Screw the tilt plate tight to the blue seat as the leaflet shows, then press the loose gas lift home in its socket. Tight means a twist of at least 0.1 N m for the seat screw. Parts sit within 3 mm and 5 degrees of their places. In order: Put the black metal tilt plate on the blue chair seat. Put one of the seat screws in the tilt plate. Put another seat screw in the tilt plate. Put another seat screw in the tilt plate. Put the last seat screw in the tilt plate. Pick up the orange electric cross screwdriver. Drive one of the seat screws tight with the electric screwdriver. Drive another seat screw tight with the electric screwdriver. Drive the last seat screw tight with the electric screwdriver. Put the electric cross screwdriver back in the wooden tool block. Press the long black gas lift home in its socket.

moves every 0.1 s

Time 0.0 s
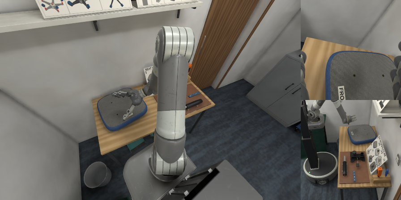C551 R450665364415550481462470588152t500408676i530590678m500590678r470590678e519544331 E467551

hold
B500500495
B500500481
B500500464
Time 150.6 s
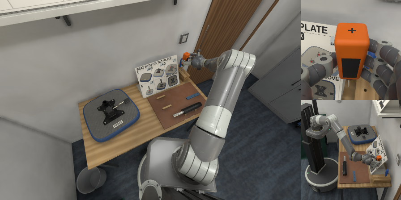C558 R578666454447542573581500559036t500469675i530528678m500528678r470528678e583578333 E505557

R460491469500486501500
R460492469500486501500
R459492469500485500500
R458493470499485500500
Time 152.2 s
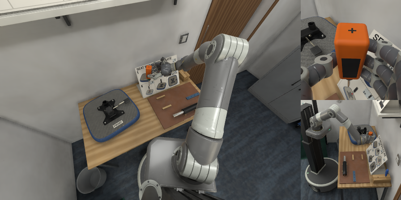C558 R499661408410543510512501599036t500469675i530528678m500528678r470528678e564562330 E505557

R453500478500486500500
R453500478500487500500
R453499479500487500500
R453499480500487500500
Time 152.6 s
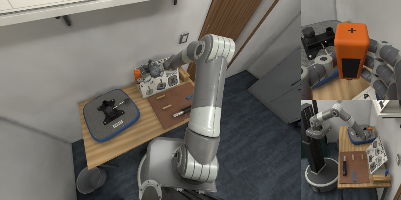C558 R477662398410543492491500600036t500469675i530528678m500528678r470528678e556564333 E505557

R453500481499487500500
R452502482499487500500
R451502485500487501500
R450503487500487501500
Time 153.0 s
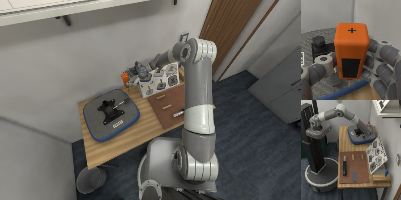C558 R456663390413543473471501596036t500469675i530528678m500528678r470528678e545569337 E505557

R450504488500487500500
R449504488500487500500e464522509
R450505488501488500500
R453506488501489500500
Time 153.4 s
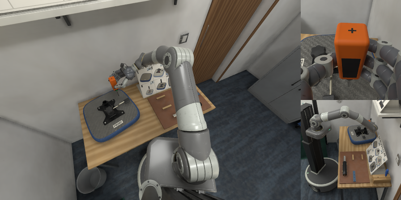C558 R434665385421543457453501588036t500469675i530528678m500528678r470528678e530580342 E505557

R458506490500490500500
R467507493500492500500
R477508495500495501500
R489507497500497501500
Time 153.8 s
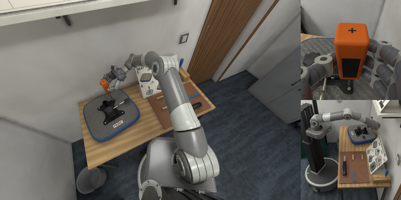C558 R420669381426543448443501582036t500469675i530528678m500528678r470528678e518591344 E505557

R498504499
R500502500
hold
hold
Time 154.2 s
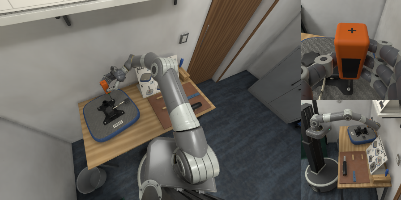C558 R420670381426543447442501582036t500469675i530528678m500528678r470528678e517593344 E505557

hold
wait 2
R501501500
R501504501
R501507501
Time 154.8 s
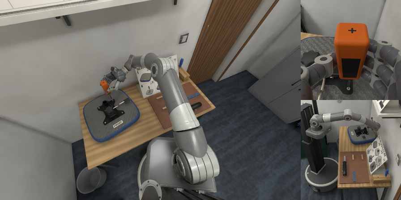C558 R420671382426543448442501582036t500469675i530528678m500528678r470528678e517594344 E505557

R501508501
R501507500
R500505500
R500503500
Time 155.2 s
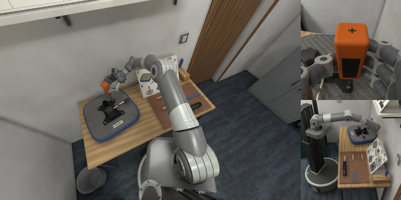C558 R420675382426543447442501582036t500469675i530528678m500528678r470528678e517597345 E505557

R500503500
R501503500
R501503500
R501504500
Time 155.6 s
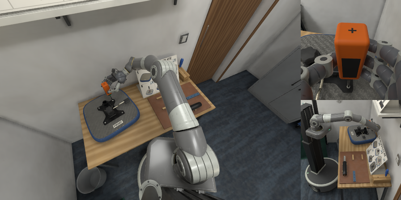C558 R420676382426542447443501582036t500469675i530528678m500528678r470528678e517598346 E505557

R500505500
R500506500
R500507500
hold
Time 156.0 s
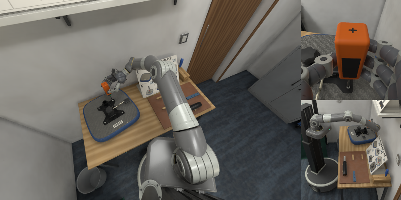C558 R420676382426542447443501582036t500469675i530528678m500528678r470528678e516598346 E505557

hold
hold
hold
hold
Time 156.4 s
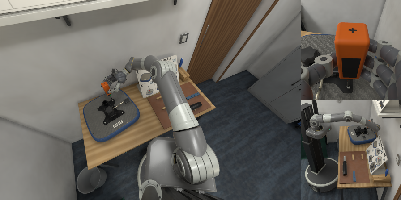C558 R420676382426542447443501582036t500469675i530528678m500528678r470528678e516599346 E505557

hold
hold
hold
R501506500
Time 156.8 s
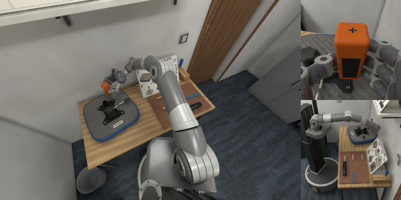C558 R420676382426542447443501582036t500469675i530528678m500528678r470528678e516599346 E505557

hold
hold
R500506499
hold
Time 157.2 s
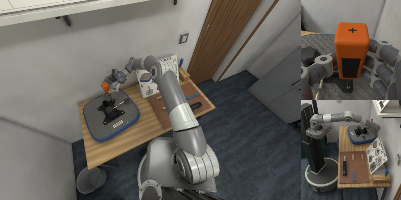C558 R420676382426542447443501582036t500469675i530528678m500528678r470528678e516599346 E505557

hold
hold
hold
hold
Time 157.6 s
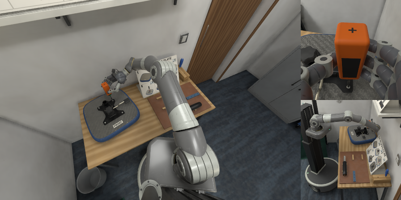C558 R420676382426542447443501582036t500469675i530528678m500528678r470528678e516599346 E505557

hold
hold
hold
R501505500
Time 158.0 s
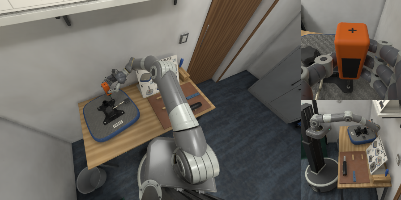C558 R420676382426542447443501582036t500469675i530528678m500528678r470528678e516599346 E505557

hold
hold
R500505500
hold
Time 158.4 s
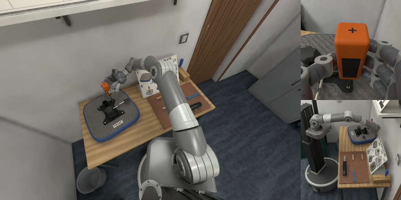C558 R420677382426542447443501582036t500469675i530528678m500528678r470528678e516599346 E505557

hold
hold
hold
hold
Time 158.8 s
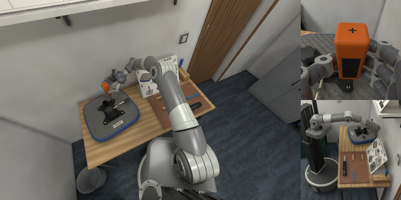C558 R420677382426542447443501582036t500469675i530528678m500528678r470528678e516599346 E505557

hold
hold
hold
hold
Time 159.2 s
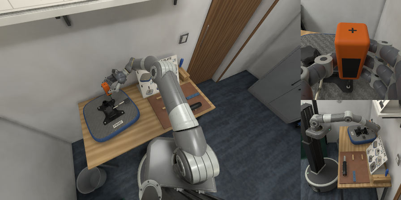C558 R420677382426542447442501582036t500469675i530528678m500528678r470528678e516599346 E505557

hold
hold
hold
hold
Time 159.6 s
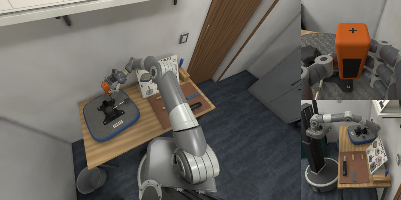C558 R420677382427542447442501581035t500470675i530528678m500528678r470529678e516599346 E505557

hold
Rt500526491i500483495m500483495r500481494
hold
R499504500
hold
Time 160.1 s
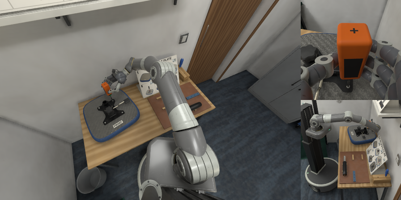C558 R420677382427542446441501581035t500470674i530528679m500529678r470530679e516600346 E505557

hold
R500505500
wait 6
Rt500525492i500482494m500482494r500479493
hold
hold
R500504500500501499500
R500504500500500499500
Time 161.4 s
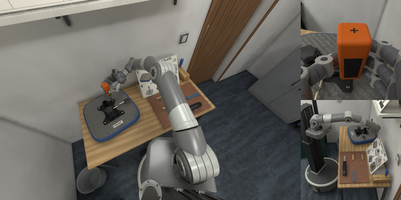C558 R420677382427542446441501581035t500470674i530528679m500529678r470530679e516600346 E505557

R501502499500499499500
R501501499500498499500
R501500499500497500500
R501498499500497500500
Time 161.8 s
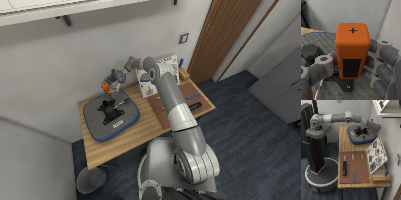C558 R420677382430543443437501578036t500469675i530528678m500528678r470529678e515602346 E505557

R500495500
R500492500500499500500
R500491500
R500489500m500484495r500482494
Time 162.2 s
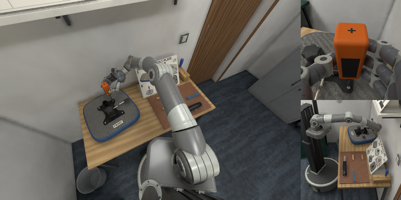C558 R420675381431542441435500576036t500468675i530527678m500527678r470528678e514602345 E505557

R500494500
R495493501
R487489503500501500500
R479486503500502500500
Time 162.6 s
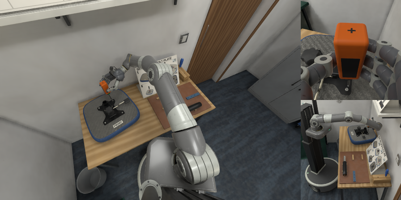C558 R417671382431543442436501577036t500468676i530527678m500527678r470528678e513602345 E505557

R469487499500503500500
R463489494500503500500
R463492483500503500500
R467496474500504500500
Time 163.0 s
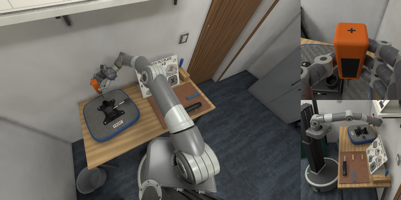C558 R403667379429543445439501579036t500468676i530527678m500527678r470528678e505602342 E505557

R477499467500504500500
R486501465500503500500
R494504471500502500500e502476493
R498506479e502484494
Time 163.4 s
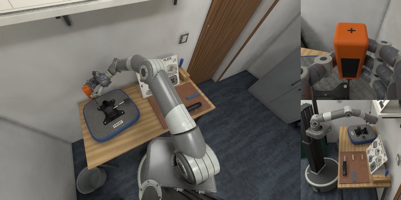C558 R394667366426543448443501582036t500468676i530527678m500527678r470528678e505590339 E505557

R500506489500501500500e501493498
R501504496
hold
hold
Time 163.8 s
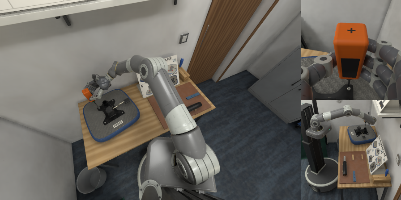C558 R394670362426543449443501582036t500468676i530527678m500527678r470528678e505589338 E505557

hold
R500502500
R500505501
R500507501
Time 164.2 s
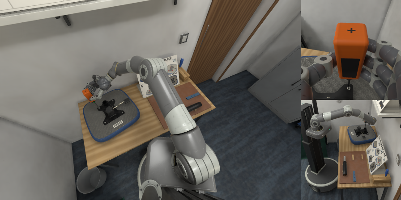C558 R394672363426543448443501582036t500468676i530527678m500527678r470528678e505590338 E505557

R501507501
R501506500
R500505500
R500504500
